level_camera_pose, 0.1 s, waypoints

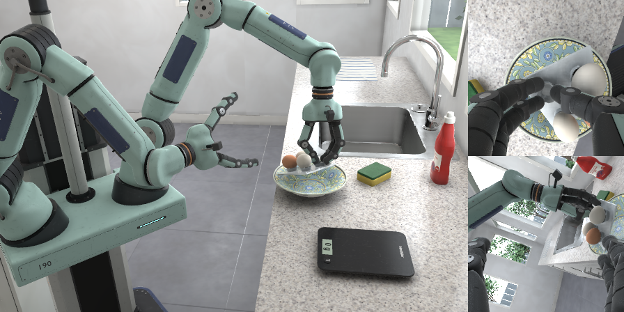R -5 502 1137, 73 1 69, 21 95 -24, 152, tips 0 -92 177, 15 90 178, -15 90 178. L 230 634 1223, -1 98 -18, -98 -5 -19, 7, tips 0 17 175, 15 -11 174, -15 -13 177. Camera 749, -2 45 89, 100 4 0
R499625534573501569521595476152t500500500i500500500m500500500 L557658556499598482402495481007t500500500i500500500m500500500

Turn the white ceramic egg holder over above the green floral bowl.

R518631549572484567520598502152 L559659557503598481404497472000t500479489i500511495m500516493
